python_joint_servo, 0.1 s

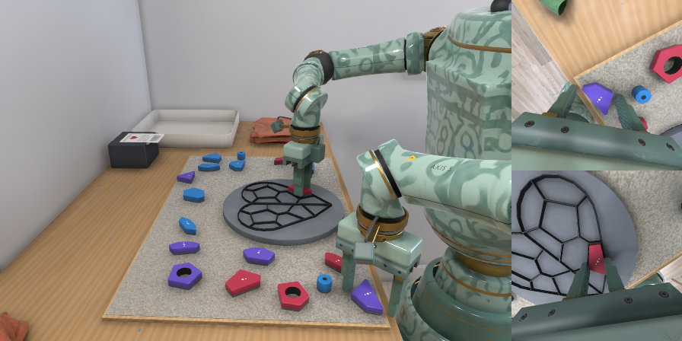R joints 91 21 -92 106 -134 105 83, 438 -41 47, 0 1 -100, -52 -86 0, 27. L joints 104 72 -115 135 100 -88 141, 351 291 31, 0 0 -100, 76 -65 0, 67. Torso joints 256. Base. Camera 504 759 454, 5 -91 -41, -100 -5 -1
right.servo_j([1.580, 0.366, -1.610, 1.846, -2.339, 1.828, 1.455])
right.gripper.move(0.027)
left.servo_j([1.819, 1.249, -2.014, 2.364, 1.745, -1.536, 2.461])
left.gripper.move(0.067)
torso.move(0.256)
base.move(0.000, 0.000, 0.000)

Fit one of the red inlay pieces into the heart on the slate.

right.servo_j([1.581, 0.365, -1.609, 1.844, -2.338, 1.829, 1.453])
right.gripper.move(0.037)
left.servo_j([1.818, 1.251, -2.015, 2.365, 1.743, -1.535, 2.468])
left.gripper.move(0.027)
